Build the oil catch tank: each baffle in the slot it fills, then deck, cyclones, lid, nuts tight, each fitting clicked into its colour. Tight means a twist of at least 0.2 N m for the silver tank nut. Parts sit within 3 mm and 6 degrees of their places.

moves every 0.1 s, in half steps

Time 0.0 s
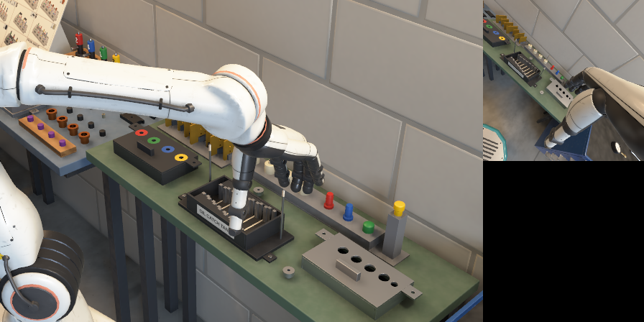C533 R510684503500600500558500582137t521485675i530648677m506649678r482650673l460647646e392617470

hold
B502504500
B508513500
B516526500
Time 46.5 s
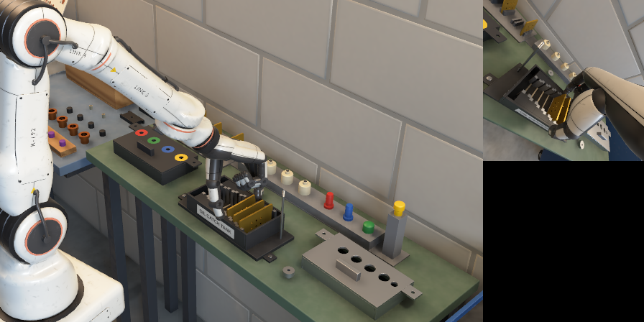C533 R502747588516597482574500567065t522507677i522623678m509562605r486557594l470556585e415616519

R507498504i499523497
R507490504i499524496
R508476507t500503500i499511499
R506462508t500504500i500488501r500500499
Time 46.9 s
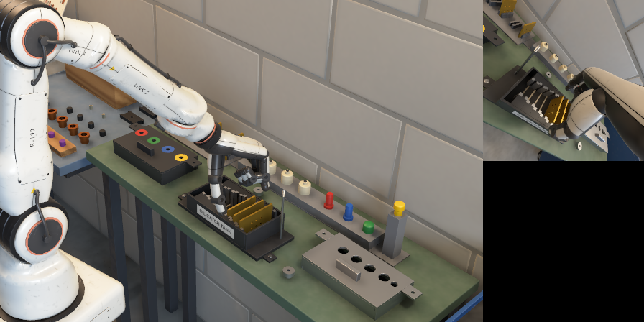C533 R503743589516597482574500567071t522508677i521638676m509562605r486557594l470556585e414616518

R500456513t500510500i501474502m500500497r500501497l501500497
R501466530t500502500i501494501m500500501r499500500l501500500
R504482549i500498500m500500501l500500501
R507494573498500499500r500500502
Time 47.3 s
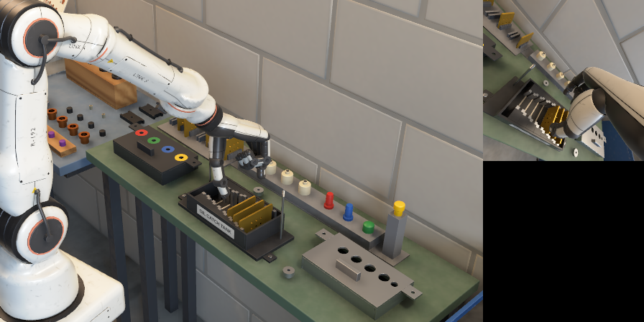C533 R504737598516597482574500567060t522512677i521623678m509562605r486557593l470556585e414615519

R510498591499500498500
R511500602499500498500
R510500605499500498500
R505498606
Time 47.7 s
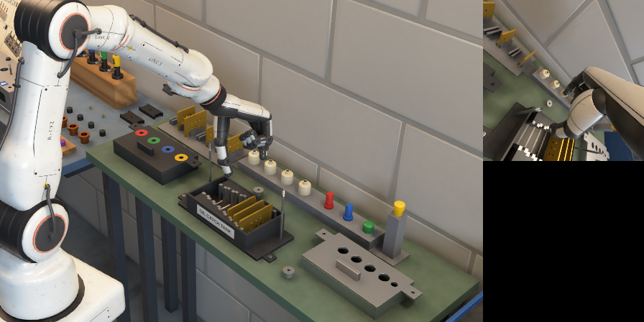C533 R506738620517596480575501566060t522511677i521622678m509562605r486557594l469556585e422619533

R501498607499498496500
R493498605
R485498604501500496500
R476498601501500496500
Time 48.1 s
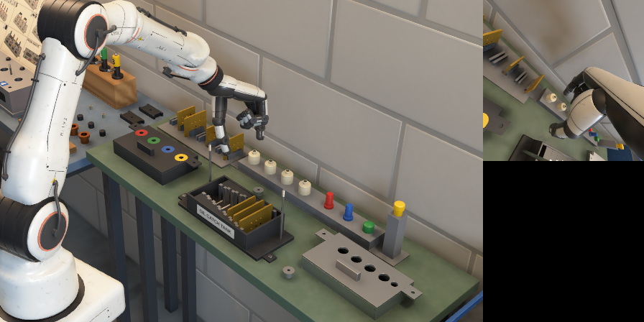C533 R503738644519596478575500566060t522511677i521622678m509562605r486557594l469556585e427626548

R468498599
R458498596499498498500
R451498592
R442498589499500496500
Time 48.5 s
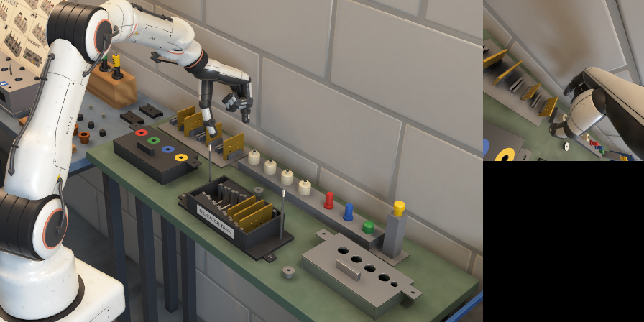C533 R493738665520595477575501567060t522511677i521622678m509562605r486557594l469556585e426635562

R436498585
R433498584
R436498581501498498500
R440498574499498498500
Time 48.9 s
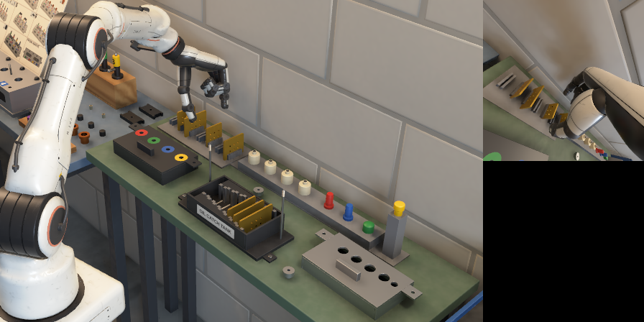C533 R480738681522595476575500567060t522511677i521622678m509562605r486557594l469556585e422645575

R445500565
R458506548
R474514530501500498500
R488518513
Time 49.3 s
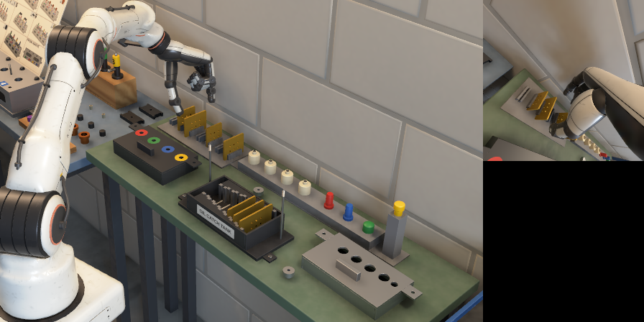C533 R471739692523594475575500567060t522511677i521622678m509562605r486557594l469556585e418655583

R495520503
R501512498
R501506498
hold
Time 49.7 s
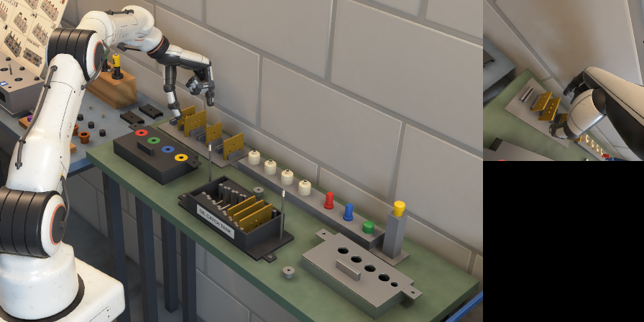C533 R470743693523594475575499567060t522511677i521622678m509562605r486557594l469556585e418656584

hold
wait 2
R501498496
R504496495
hold
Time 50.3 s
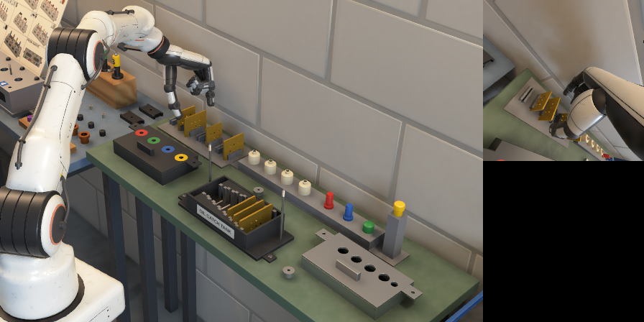C533 R471743693523594475575499567060t522511677i521622678m509562605r486557594l469556585e418656584

hold
hold
R499504498
R499512498
R499520498
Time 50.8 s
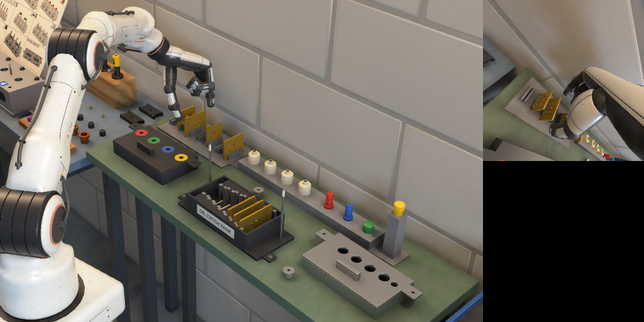C533 R470744693523594475575499567060t522511677i521622678m509562605r486557594l469556585e418656584

R501522498
R501518496499498502500
R501512496
R501506498502500501500
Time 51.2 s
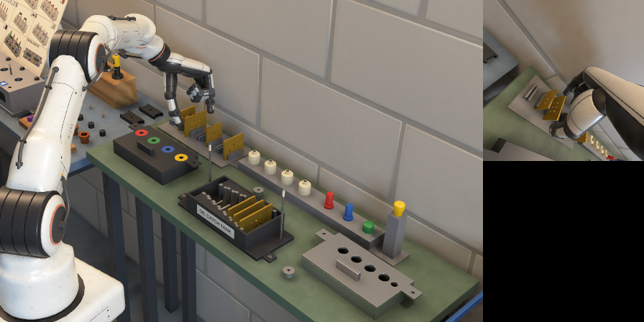C533 R470749693522594475574500567060t522511677i521622678m509562605r486557594l469556585e418658585

hold
hold
Rt500503500i500497500
Rt500509500i500491500
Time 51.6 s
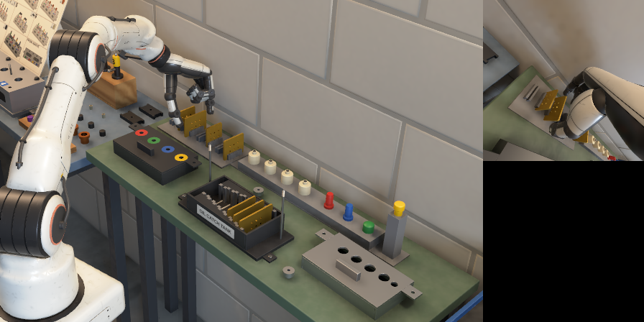C533 R470749693522594475574500567057t522513677i521620678m509562605r486557594l469556585e418658585

Rt500502500i500499500
Rt500506500i501494500m500500499r500500498l501500498
Rt500512499i501488499m500499495r500500496l501500496
Rt500520498i501480498r500500496
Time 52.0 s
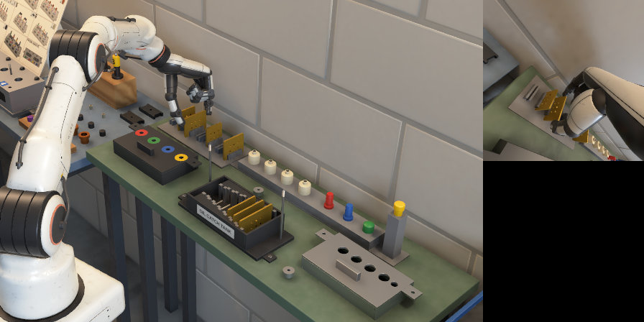C533 R470749693522594475574500567047t522519676i522614678m509562602r486557591l470556582e418658585

Rt501518498m500500495r500500496l501501496
Rt501520498i501480498m500500495r500500496l501501496
Rr500500496
Rm500500496r500501496l500501497
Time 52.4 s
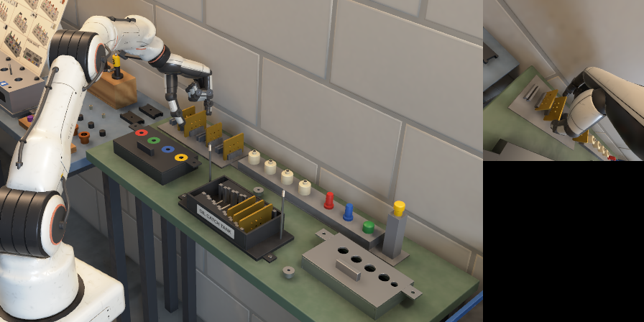C533 R470749693522594475574500567046t522520677i521613678m509561596r486557586l470557578e418658585

Rm500500496r499501496l500501497
hold
Rm500501496r499501496l500501497
hold
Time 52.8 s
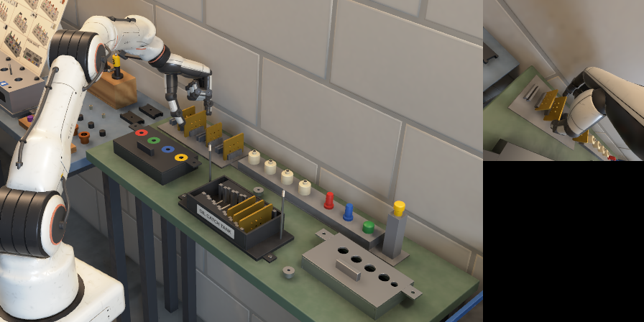C533 R470749693522594475574500567047t521520677i521613678m509562591r486558581l469558574e418658585

hold
R501488496m500502498r500502499l500501499
R501474496
R501454496
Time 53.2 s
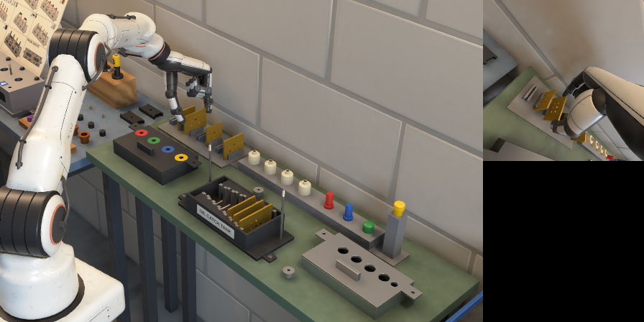C533 R470746693522594475574500567048t522520677i521613678m509564589r486560580l469560573e418657584

R502440494i502481498r500502499
R507436490
R514442481
R524450468
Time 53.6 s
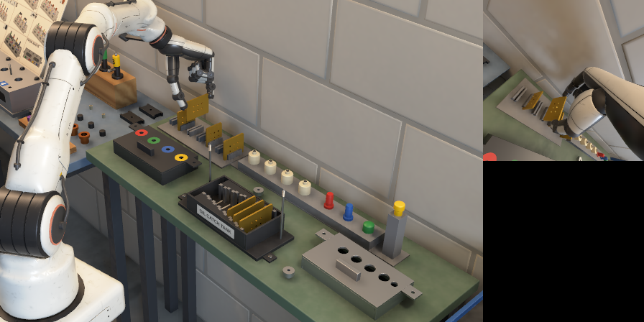C533 R473733690523594476574500567048t522520677i521613678m509565589r486561579l469560572e419652581

R535460454
R550472438
R561486424
R563494417
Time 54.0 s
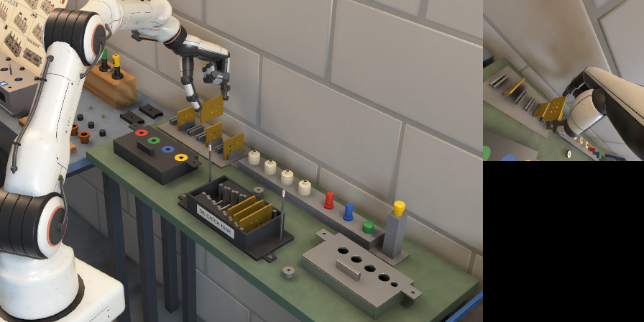C533 R484729677522594476574500567048t522520677i521613678m509565589r486561579l469560572e422641571

R564496415
R560496414
R552496411
R546496405
